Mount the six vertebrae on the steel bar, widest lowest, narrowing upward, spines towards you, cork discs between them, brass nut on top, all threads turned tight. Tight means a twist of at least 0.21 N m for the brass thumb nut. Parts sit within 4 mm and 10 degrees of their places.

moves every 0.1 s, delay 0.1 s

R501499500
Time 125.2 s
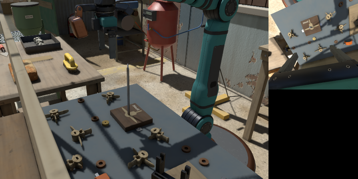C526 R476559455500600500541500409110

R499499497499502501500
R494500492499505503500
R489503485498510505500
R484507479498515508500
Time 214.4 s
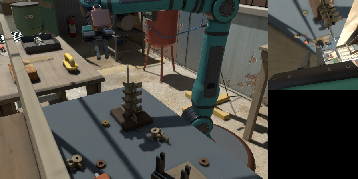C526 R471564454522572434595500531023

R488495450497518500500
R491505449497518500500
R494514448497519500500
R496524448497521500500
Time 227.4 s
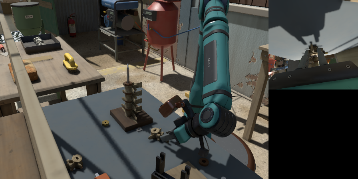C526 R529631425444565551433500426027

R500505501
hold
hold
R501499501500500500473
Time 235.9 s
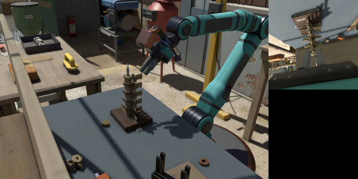C526 R512584470437568462551500414020

R532496481500497500500
R528502476500497500500
R525505473499497501500
R524508470499496501500
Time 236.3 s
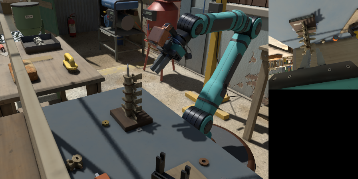C526 R522582465438568461553500415020

R523510466499496500500
R522512464499496500500
R522514460499496500528
R524517456499495501500
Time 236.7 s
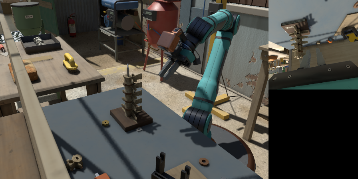C526 R530586455438566458556500417021

R525521451500494501500
R527524445500493501500
R527527441499493500500
R528529439499493500500
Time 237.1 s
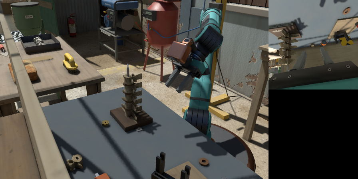C526 R538592440440565454561501421048

R527530439499493501500
R527531440499493501500
R526532440499493501500
R525534442499494500500
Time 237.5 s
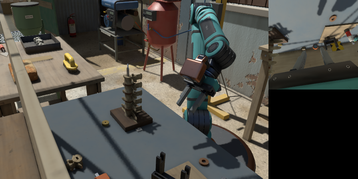C526 R547602420443564449567500426048

R524534444499494500500
R521532452499495500500
R518529461499496501500
R514524472
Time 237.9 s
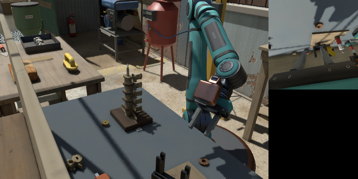C526 R554613403446563445571500430048

R509518482499498500500
R506510491
R503504497500499500500
hold
